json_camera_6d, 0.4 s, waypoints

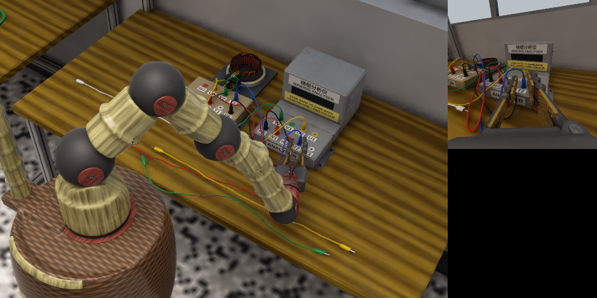R 232 -12 1946, 22 -66 71, 98 15 -16, 23. Base. Camera 1511, 1 -68 -73
{"arm": {"position": [0.232, -0.012, 1.946], "rotation": [-0.003, -0.734, -0.680, 0.975, 0.148, -0.165], "gripper": 0.023}, "base": [0.000, 0.000, 0.000]}

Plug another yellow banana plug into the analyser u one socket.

{"arm": {"position": [0.225, -0.011, 1.854], "rotation": [-0.155, -0.864, -0.478, 0.988, -0.141, -0.065], "gripper": 0.028}, "base": [0.000, 0.000, 0.000]}
